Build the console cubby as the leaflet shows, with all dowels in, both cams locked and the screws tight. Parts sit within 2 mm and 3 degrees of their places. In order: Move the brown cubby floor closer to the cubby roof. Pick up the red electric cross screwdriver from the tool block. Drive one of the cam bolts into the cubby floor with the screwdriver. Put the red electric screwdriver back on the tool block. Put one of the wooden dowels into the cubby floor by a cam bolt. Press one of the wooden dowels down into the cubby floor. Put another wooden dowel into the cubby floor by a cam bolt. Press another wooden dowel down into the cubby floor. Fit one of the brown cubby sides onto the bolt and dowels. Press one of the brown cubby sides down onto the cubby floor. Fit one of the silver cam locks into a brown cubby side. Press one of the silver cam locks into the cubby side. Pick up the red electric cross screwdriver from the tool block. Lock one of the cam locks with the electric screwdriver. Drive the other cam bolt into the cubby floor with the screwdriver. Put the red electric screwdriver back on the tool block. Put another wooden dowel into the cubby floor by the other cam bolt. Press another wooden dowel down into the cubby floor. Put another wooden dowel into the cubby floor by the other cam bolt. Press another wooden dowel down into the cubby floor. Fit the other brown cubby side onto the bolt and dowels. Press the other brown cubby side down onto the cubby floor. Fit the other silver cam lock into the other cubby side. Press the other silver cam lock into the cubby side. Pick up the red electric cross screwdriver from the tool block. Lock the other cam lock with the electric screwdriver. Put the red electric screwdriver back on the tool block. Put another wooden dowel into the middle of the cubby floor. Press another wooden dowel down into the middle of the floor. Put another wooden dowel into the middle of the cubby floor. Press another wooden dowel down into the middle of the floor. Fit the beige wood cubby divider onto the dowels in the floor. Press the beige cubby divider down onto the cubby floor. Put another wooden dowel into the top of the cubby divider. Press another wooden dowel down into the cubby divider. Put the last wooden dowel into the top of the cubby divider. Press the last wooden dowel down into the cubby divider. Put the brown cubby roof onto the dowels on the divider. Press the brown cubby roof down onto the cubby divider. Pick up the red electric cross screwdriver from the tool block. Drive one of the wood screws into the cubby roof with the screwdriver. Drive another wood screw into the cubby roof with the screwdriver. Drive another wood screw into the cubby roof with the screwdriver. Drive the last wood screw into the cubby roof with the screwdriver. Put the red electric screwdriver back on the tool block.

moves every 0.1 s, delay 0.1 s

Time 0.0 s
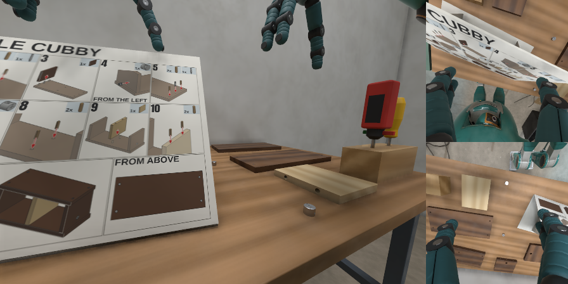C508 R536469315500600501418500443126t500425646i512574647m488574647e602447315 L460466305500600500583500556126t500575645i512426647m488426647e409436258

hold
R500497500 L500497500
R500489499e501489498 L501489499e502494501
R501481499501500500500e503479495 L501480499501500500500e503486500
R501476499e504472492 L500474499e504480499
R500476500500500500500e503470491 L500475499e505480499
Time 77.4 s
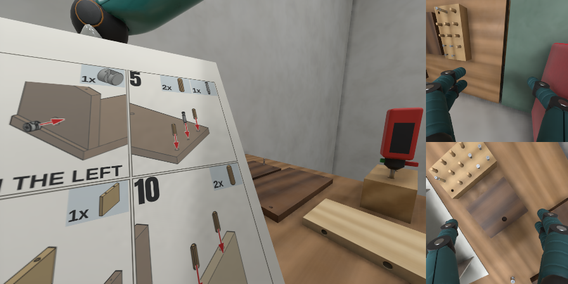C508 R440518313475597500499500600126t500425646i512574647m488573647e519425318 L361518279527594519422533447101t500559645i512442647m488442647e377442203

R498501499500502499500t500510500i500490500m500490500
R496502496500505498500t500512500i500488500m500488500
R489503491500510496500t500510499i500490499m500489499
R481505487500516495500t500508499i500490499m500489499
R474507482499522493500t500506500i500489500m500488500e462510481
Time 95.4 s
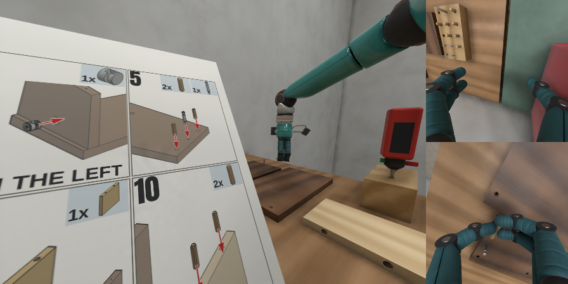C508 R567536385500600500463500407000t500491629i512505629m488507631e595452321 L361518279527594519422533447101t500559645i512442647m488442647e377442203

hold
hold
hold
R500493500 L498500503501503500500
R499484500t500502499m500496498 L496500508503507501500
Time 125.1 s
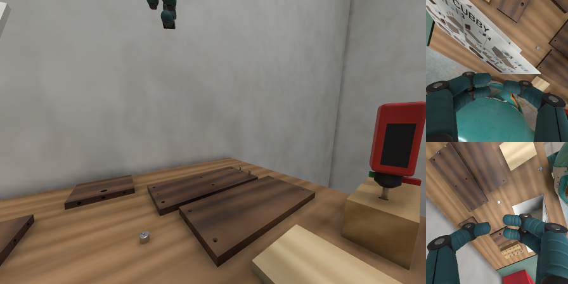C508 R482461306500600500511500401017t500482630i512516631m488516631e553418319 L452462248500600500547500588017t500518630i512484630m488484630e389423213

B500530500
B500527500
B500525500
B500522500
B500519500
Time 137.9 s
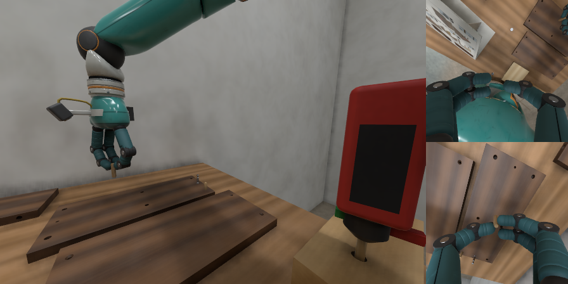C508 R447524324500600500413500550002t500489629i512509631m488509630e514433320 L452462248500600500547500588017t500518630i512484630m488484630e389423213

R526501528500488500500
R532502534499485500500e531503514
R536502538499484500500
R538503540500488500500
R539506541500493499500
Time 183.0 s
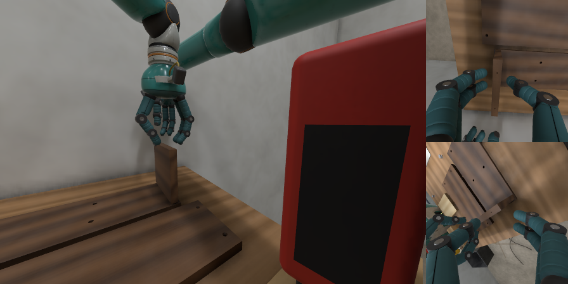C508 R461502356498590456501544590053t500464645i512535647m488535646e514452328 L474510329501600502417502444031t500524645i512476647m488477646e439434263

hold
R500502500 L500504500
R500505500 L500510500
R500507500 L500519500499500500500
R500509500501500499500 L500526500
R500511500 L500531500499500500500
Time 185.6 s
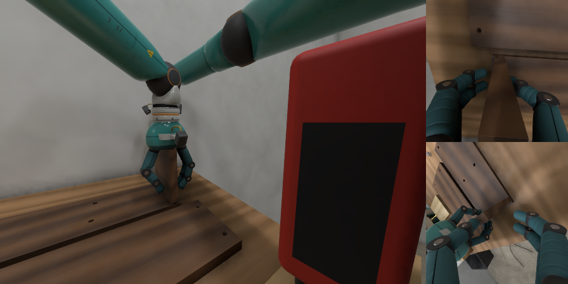C508 R461514356498589455502545589057t500461646i512535647m488535646e515458329 L474537330501600502418502443031t500524645i512476647m488477646e439449269

Rt500505500
Rt500505500
R500501501 L500503498499500500500
R500500499t500506499 L500503495
R500498499 L500500495
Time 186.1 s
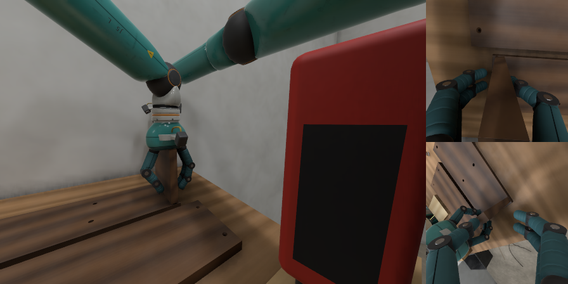C508 R461514356498590457502543590055t500463647i512535647m488535646e516457330 L474538330501600502418502443031t500524645i512476647m488477646e439450269

R500495500 L500494497
R500492501 L500482499
R500490500t500498500 L500471500
R499487499t500497500 L500465500
R500484500t500497500 L500463500
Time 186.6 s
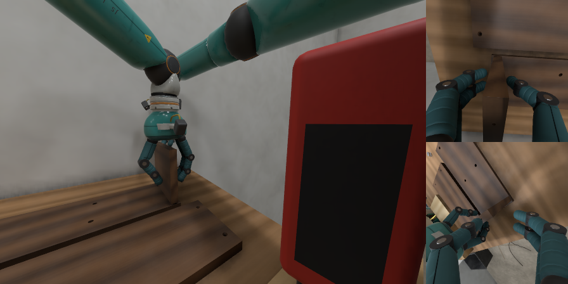C508 R461510356498590457502543590050t500467646i512535647m488535646e516455330 L474530329501600501418502443031t500524645i512476647m488477646e438445267

R500486500t500498500 L500463500
R500489500 L500466500
R500491500 L500474501
R499492500 L501483501
R500496500 L500492500
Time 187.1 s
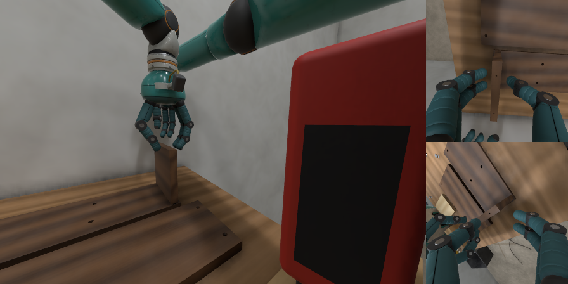C508 R461503356498590457502543590053t500464646i512535647m488535646e516452329 L474512329501600502418502443031t500524645i512476647m488477646e438436264

R500499500
hold
hold
hold
hold
R500503500 L500507500
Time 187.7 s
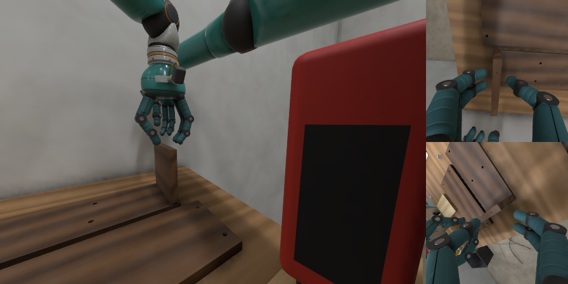C508 R461502356498590457502543590053t500464646i512535647m488535646e515452328 L474510329501600501418502443031t500524645i512476647m488477646e439435263

R500506500 L500514500
R500509500 L500523500
R500510500 L500529500499501500500
R500512500501500499500 L500533500
R500514500e500501500 L500532500499500501500
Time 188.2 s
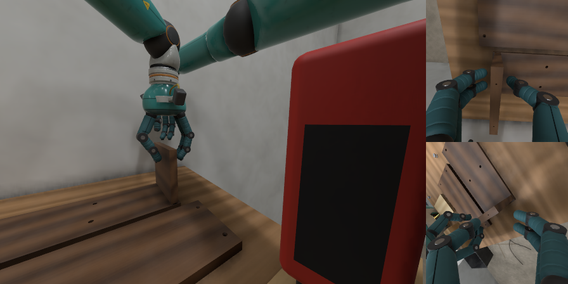C508 R461506356499591458502543590053t500464646i512535647m488535646e516453329 L474521329501600500417501444031t500524645i512476647m488477646e438439265

R500514500 L500532500
R500511500501499500500 L500531500499500500500
R501509500 L500525500
R500507501 L500517500
R500505500 L500510500
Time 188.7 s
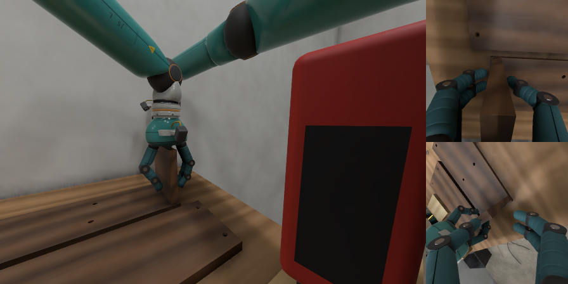C508 R461512356500591459501541591053t500464646i512535647m488535646e516455329 L474536328500600499417500444031t500524645i512476647m488477646e440449268

R500504499 L500506500
R500504500 L500505500
R500505501 L500507500
R500507501 L500509499
R500509501 L500512499
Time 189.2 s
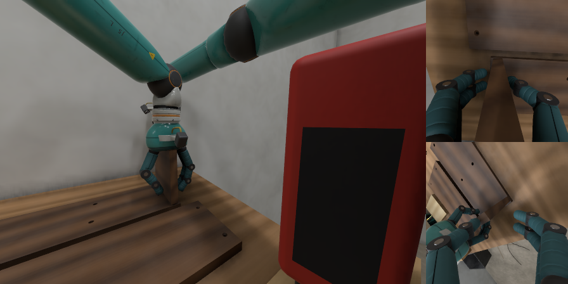C508 R461514356499591459501541591054t500463645i512535647m488535646e516456330 L474538329501600500417500444031t500524645i512476647m488477646e440451269

R500511500 L500514499
R500514500 L500517498
R500516501 L499520498
R499518501 L499522498
R499520501t500504501 L499525498
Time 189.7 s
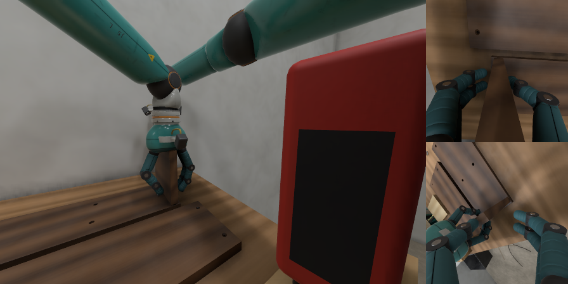C508 R461515356498590457501543590057t500461645i512535647m488535646e515458330 L474538330501600501418501443031t500524645i512476647m488477646e439451270

R499501503500500500500t500505501 L499502502499500500500
Rt500507502 L499501502499500500500
Rt500507501 L499504504
hold
Rt500507500 L500504500500500500500
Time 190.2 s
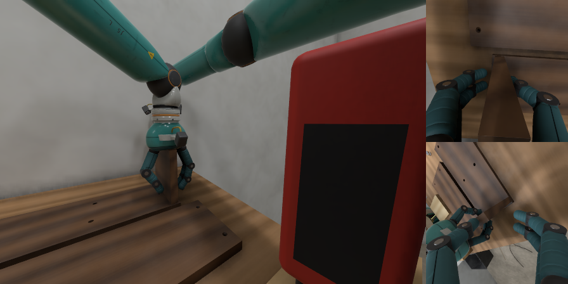C508 R461514356498589455501545589056t500462646i512535647m488535646e515459330 L474538330501600501418502443031t500524645i512476647m488477646e439450269

R500502502 L500504499
R500500501t500506499 L500504496
R500497500t500506499 L500501495
R499495500 L500496496
R499492500 L500487498
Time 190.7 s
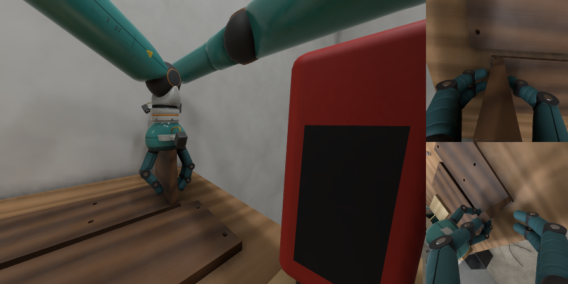C508 R462513356498590456501544590050t500467646i512535647m488535646e516457330 L474538329501600501418502443031t500524645i512476647m488477646e439450269

R500490500t500497500 L500474500
R500488500t500496500 L500466500
R500486500t500496500 L500463499
R500485500 L500463500
R500487500 L501465500
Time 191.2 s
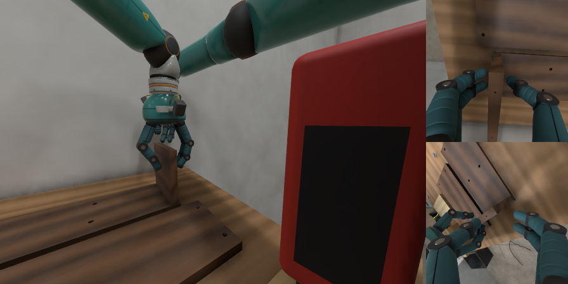C508 R461506356498590457501543590053t500465645i512535647m488535646e516455329 L474522329501600501418502443031t500524645i512476647m488477646e438441266

R500491500 L500471500
R500493499 L500481500
R500495499 L500490500
R500498500
hold
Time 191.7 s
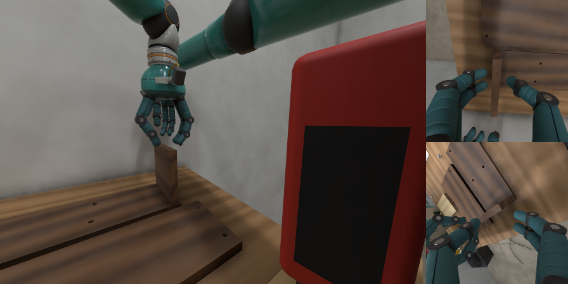C508 R462502356498590457501543590053t500464645i512535647m488535646e515452328 L474510329501600501418502443031t500524645i512476647m488477646e438435263

hold
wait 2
R498505502501500500500
R497511504
R496516506502500499500
R496519507
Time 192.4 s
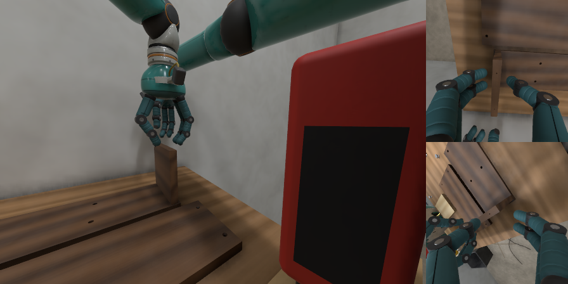C508 R461504356498590457501543590053t500464645i512535647m488535646e514454328 L474510329501600501418501443031t500524645i512476647m488477646e438435264

R497519504
R499516502501500500500
R501512501
R501509500
R500509500
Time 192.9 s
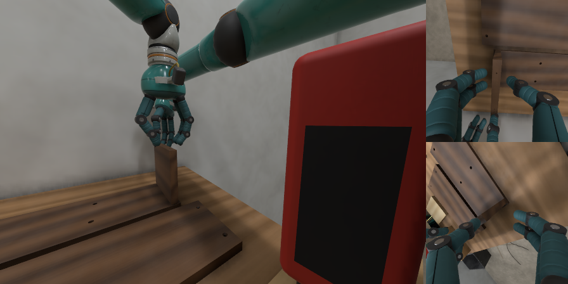C508 R460513359499591459502541591053t500464645i512535647m488535646e511460328 L474510329501600501418501443031t500524645i512476647m488477646e438435263

R500509500
R500512500
R500516500
R499519500e498504499
R499521500e499504500
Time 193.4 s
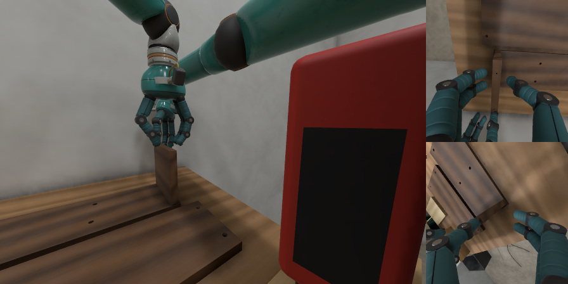C508 R460515359498591458502542591056t500462645i512535647m488535646e511461328 L474510329501600501418501443031t500524645i512476647m488477646e438435264

R499522500t500504502
R499524499t500506502
R499525499
R499527500t500507503
R499501501500500500500t500506503i500502500m500502500 L499501501
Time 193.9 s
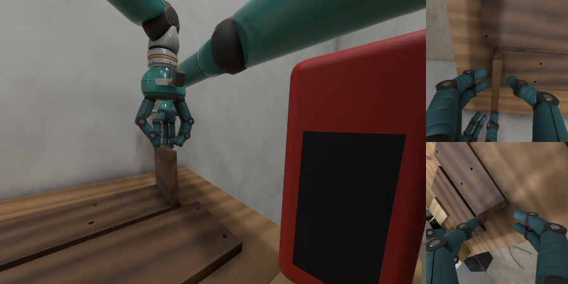C508 R460516359496589455502545589057t500460644i512535647m488535646e509463327 L474511329501600501418501443031t500524645i512476647m488477646e438436264

hold
Rt500504502 L500499501
L501498500
R499503502t500504500
R499503502
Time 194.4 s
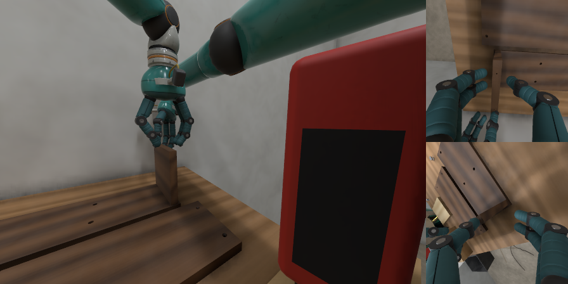C508 R460515358496589454502546589057t500462647i512537647m488537646e508464327 L474511329501600501418501443031t500524645i512476647m488477646e438436264

R499502502t500504499
R499501502t500504499
R499501501t500504498
R500500501502500499500i500499500m500499500
R500498501503499498500t500502499
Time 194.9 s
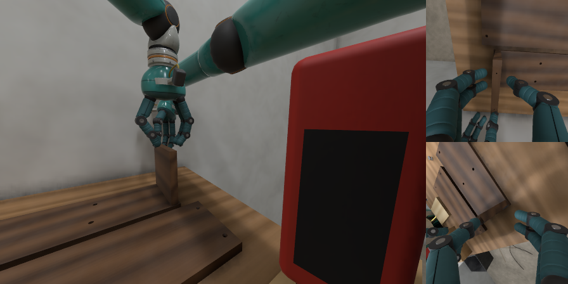C508 R460514359496589455501545589056t500464646i512537647m488537646e509463327 L474511329501600501418501443031t500524645i512476647m488477646e439436264

R499493500503499498500
R498488498502499498500i500499500m500499500
R499487499t500499500
R499491500501500499500
R500495500
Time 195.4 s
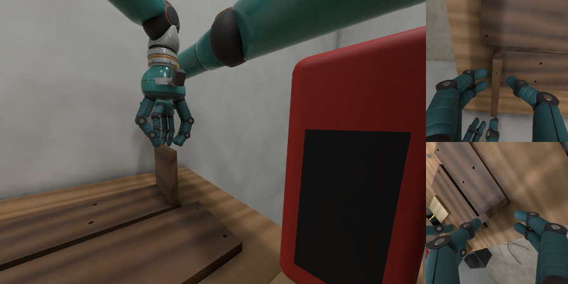C508 R460510358499591458502542591053t500465645i512536647m488536646e508460326 L474511329501600501418501443031t500524645i512476647m488477646e439436264

Rt500499500
hold
hold
R501501499 L500507500499500500500
R502501497 L501514500498501500500
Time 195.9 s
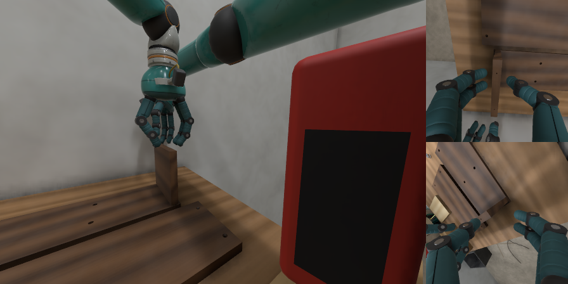C508 R460509358500591459502541591054t500464645i512536647m488536646e508459326 L474511329501600501418501443031t500524645i512476647m488477646e439436264

R503501496 L501523500498501501500
R503501497 L500529500
R503503497 L499532500
R502505497 L499533500
R502505497 L500533501
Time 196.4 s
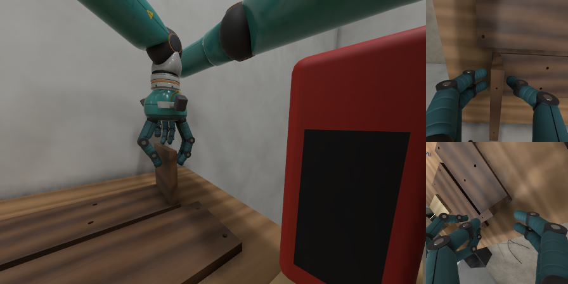C508 R461509357500591459502541591054t500464645i512536647m488536646e514456329 L474523328500600499417499444031t500524645i512476647m488477646e439443266

R502505499 L500531501
R501505500 L500525500
R500505500 L500517500
R500505500 L500510500
R500505500 L500506500
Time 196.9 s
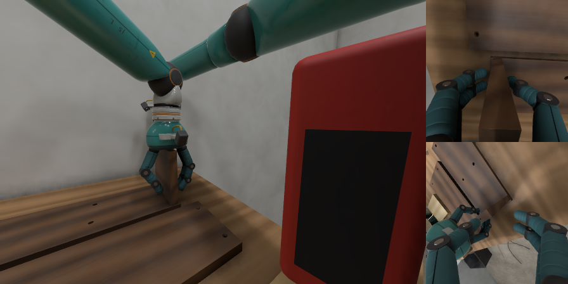C508 R462512356500591459502541591054t500464645i512536647m488536646e517456330 L475538329500600499417500444031t500524645i512476647m488477646e440451269

R500506500 L500508499
R500507500e500500500 L500511499
R500508501 L500514499
R499510501 L500518498
R499514501500500500500 L499522498
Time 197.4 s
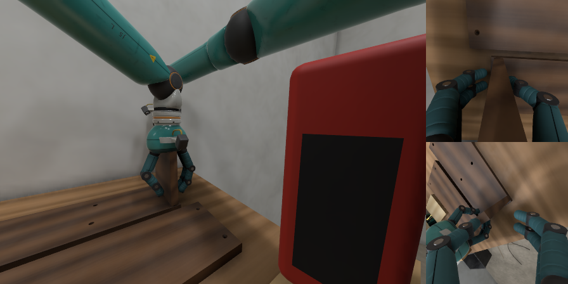C508 R462515356500591459502541591055t500463645i512536647m488536646e516457330 L475539329500600500417501444031t500524645i512476647m488477646e440452269

R499518501 L499527498
R499523501 L500532498
R499501503500500499500t500502502 L499502503499500500500
Rt500504502
hold
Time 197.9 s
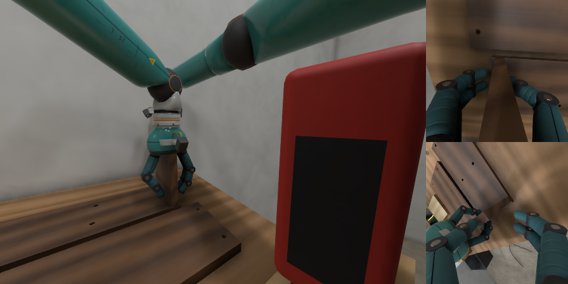C508 R462516356499590456502544590057t500461645i512536647m488536646e515460330 L474539330501600501418502443031t500524645i512476647m488477646e439452270

R500500500t500505501
Rt500505500
R500501502t500504500 L501502498
R500499501501500500500 L501501497
R500498499t500504499 L501501495
